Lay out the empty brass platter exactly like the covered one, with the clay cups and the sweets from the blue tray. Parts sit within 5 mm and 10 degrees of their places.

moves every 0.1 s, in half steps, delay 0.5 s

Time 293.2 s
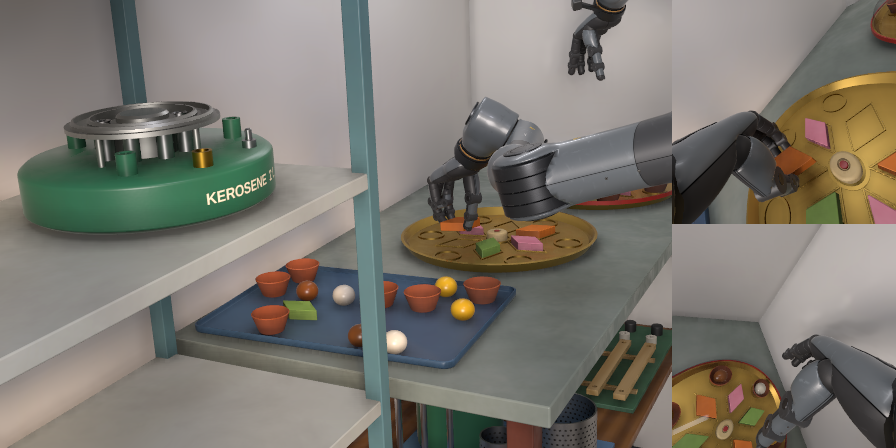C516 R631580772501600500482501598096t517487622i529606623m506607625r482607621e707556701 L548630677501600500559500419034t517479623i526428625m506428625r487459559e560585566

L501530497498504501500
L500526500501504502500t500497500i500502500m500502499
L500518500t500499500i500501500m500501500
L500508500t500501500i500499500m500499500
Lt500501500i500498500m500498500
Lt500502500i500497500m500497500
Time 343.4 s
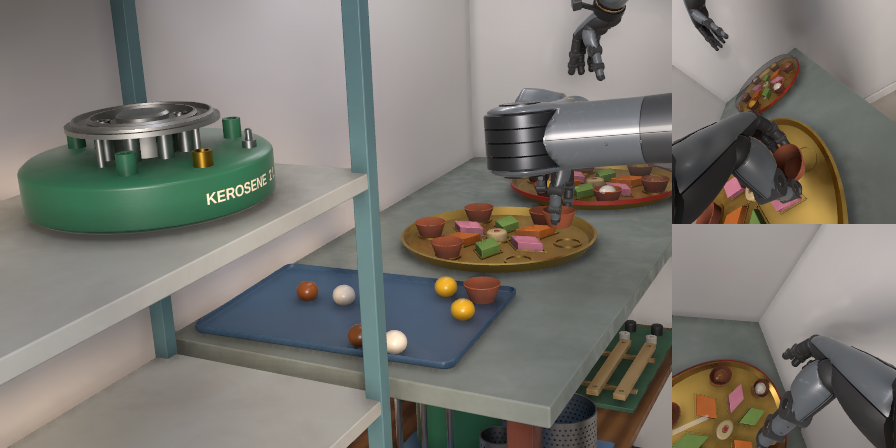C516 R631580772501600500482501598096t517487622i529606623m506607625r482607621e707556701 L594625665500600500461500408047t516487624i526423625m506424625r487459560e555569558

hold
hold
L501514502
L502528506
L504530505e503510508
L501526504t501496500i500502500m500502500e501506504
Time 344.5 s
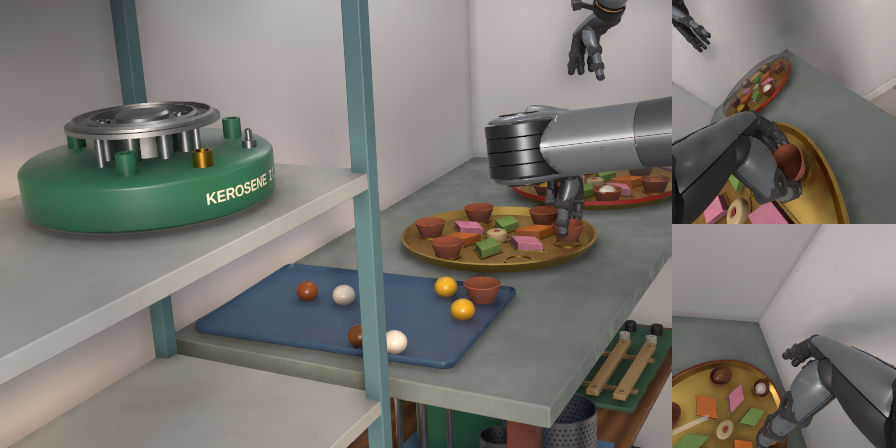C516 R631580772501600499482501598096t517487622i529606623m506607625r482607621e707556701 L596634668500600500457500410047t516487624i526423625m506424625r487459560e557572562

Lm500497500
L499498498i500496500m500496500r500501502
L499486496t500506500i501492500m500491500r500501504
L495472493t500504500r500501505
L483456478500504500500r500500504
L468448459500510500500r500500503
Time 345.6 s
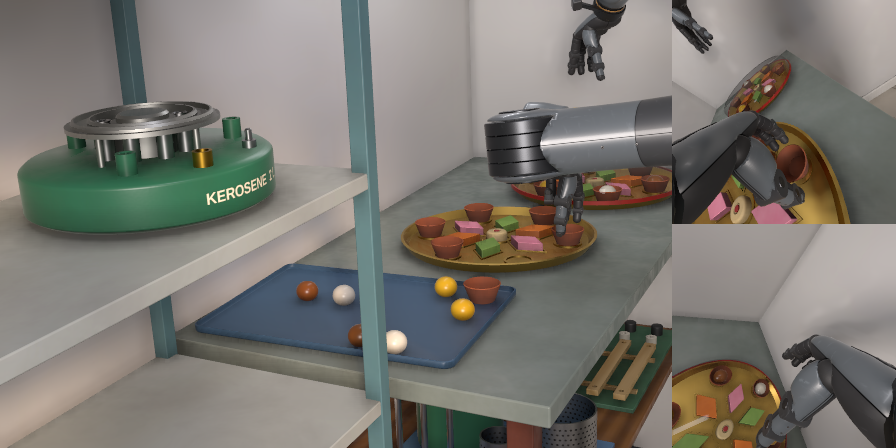C516 R631580772501600499482501598096t517487622i529606623m506607625r482607621e707556701 L594628665500600500455500411066t516495624i527412625m506412625r487460565e555568557

Re500500500 L431502410498520501500e512486427
L431502410497520499500e516488432
L430500409497520499500e516488441
L430504409498520501500e517490447
L431508412498520501500e516490458
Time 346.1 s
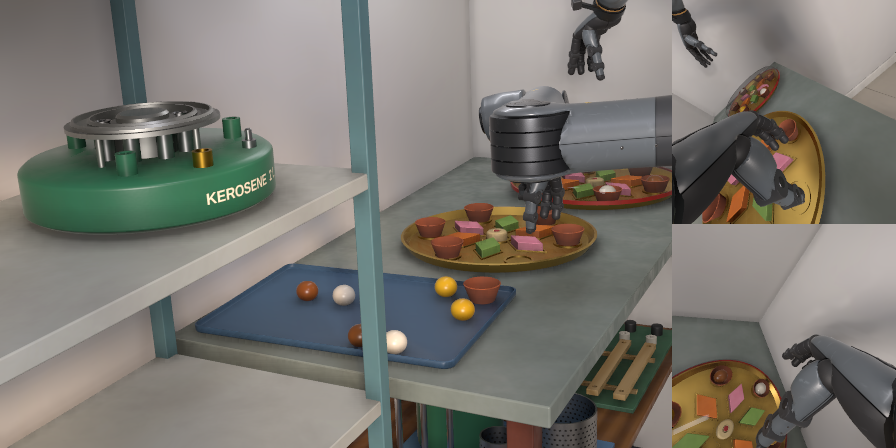C516 R630580772501600500482501598096t517487622i529606623m506607625r482607621e707556701 L575622640500600501439500420067t516495624i527412625m506411625r487460566e555563534

L439512422497520499500
L452516439499520498500
L468520461500516500500
L484520480498510501500
L495510493498506501500
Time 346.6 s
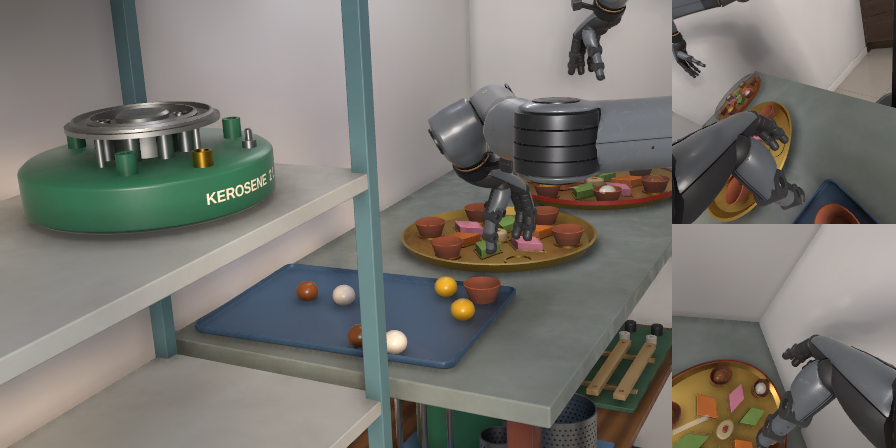C516 R631580772501600500482501598096t517487622i529606623m506607625r482607621e707556701 L556623616499600500426500433067t516495624i527412625m506411625r487460566e560560518

hold
hold
L500500500
hold
hold
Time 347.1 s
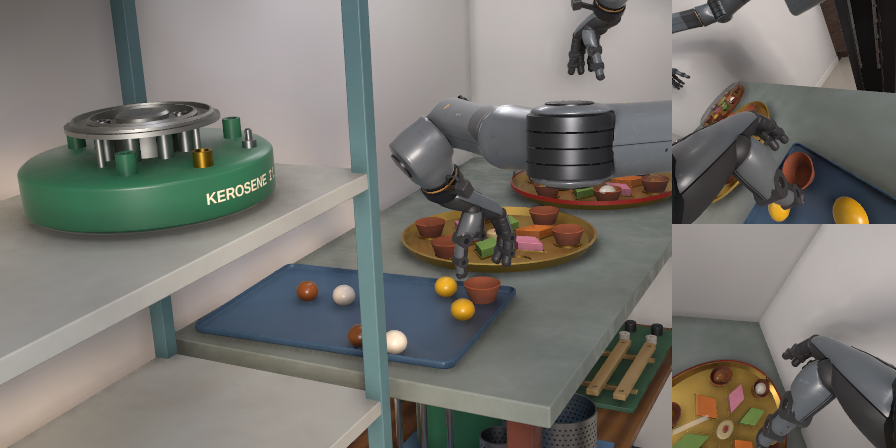C516 R631580772501600500482501598096t517487622i529606623m506607625r482607621e706556701 L549627606500600500418500443067t516495624i527412625m506411625r487460566e560561516

L500514500
L500526500
L499532498
L497530499t501499500i500502500m500503500
L500522500t501496500i500504500m500505500
L500510500
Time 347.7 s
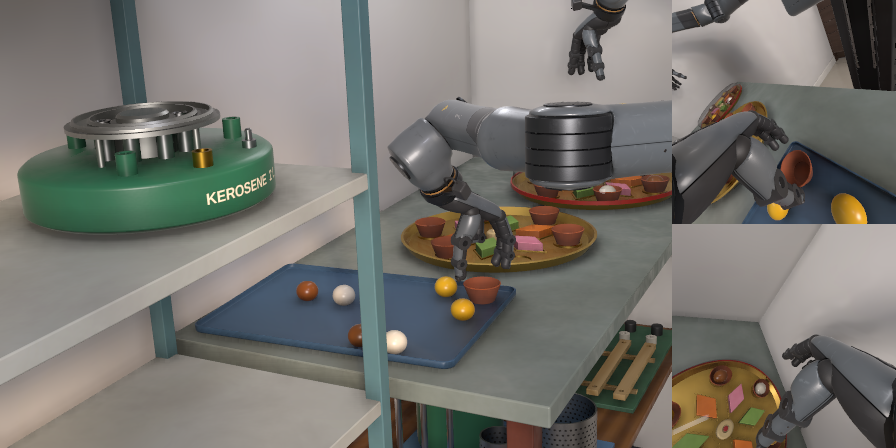C516 R631580772501600500482501598096t517487622i529606623m506607625r482607621e706556701 L549628607500600500418500443067t516495624i527412625m506411625r487460566e560562516

L500502500t500496500i500504500m500505500
L500500500t500497500i500504500m500505500
Lt500497500i500504500m500505500
Lt500497500i500504500m500506500
Lt500496500i500505500m500506500
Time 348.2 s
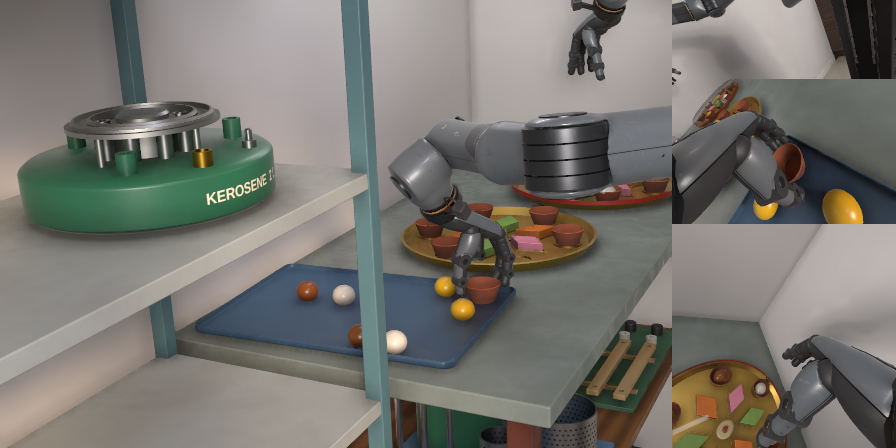C516 R631580772501600500482501598096t517487622i529606623m506607625r482607621e706556701 L549635606500600500418500443060t517492624i527415625m506415625r487460566e560565517

Lt500496500i500505500m500506500
L500498500t500501500i500505500m500501500
L501490502i499506500
L503478503t500496500i500501500m500503499
L510462516t500492500i500501500m500504499r500500497
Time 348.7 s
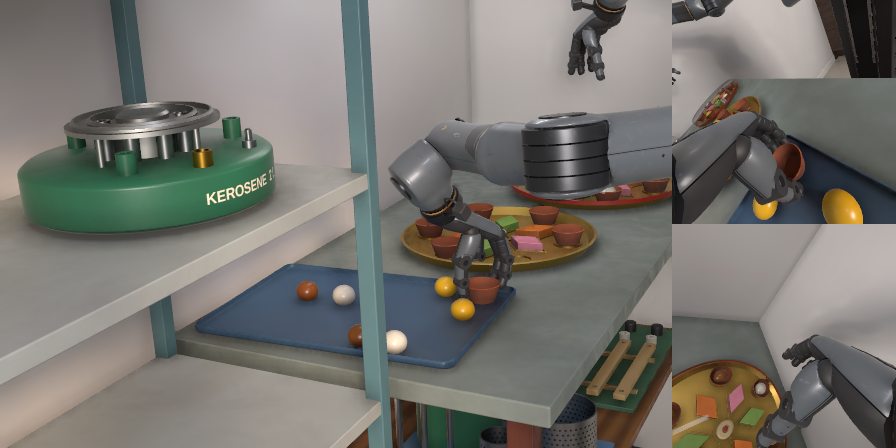C516 R631580772501600500482501598096t517487622i529606623m506607625r482607621e706556701 L549635607500600500418500443050t517488624i527421625m506423625r487460567e560565517

L519450534t500492499i500500499
L530452559t500493499i500502499m500504499r500500497e487492535
L542464578r500500497e483500551
L546482590i500503500r500500497e479512565
L547494593e482514573
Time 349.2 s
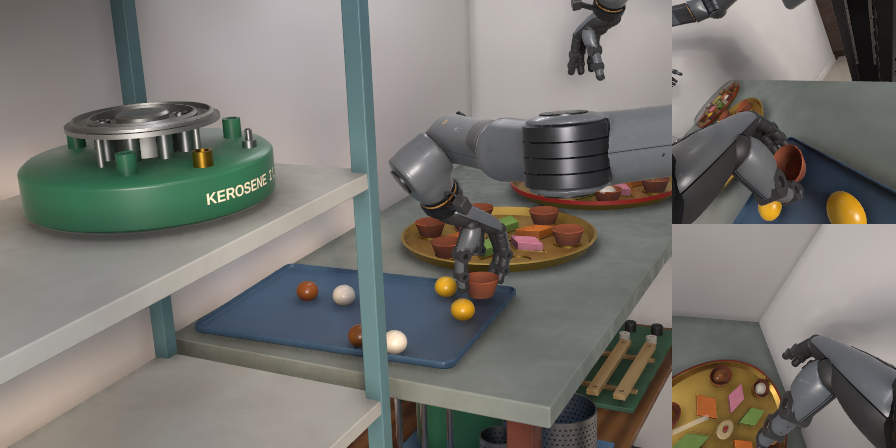C516 R631580772501600500482501598096t517487622i529606623m506607625r482607621e706556701 L550629609500600500418500443047t517488624i526424625m506425625r487460565e560563517

L547500593
L548504589r500499499
L542512578
L533518560
L520518537
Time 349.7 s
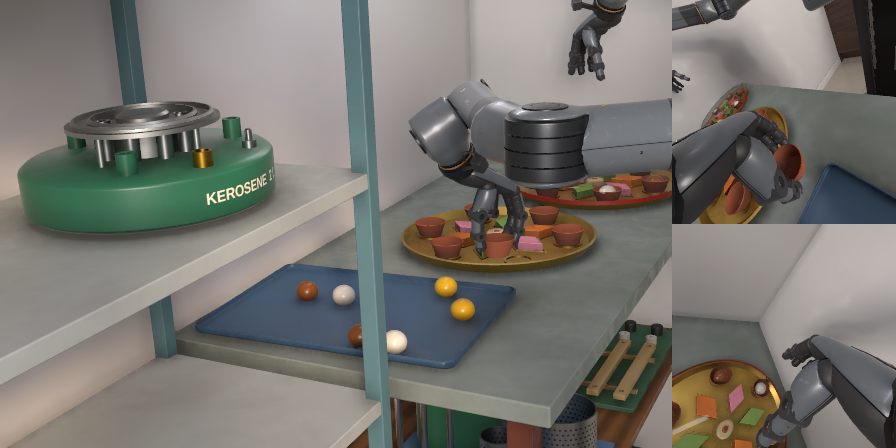C516 R631580772501600500482501598096t517487622i529606623m506607625r482607621e707556701 L560622629500600500418500443046t517487623i526424625m506425625r487460561e555564532

L508518516
L503512503
hold
hold
hold
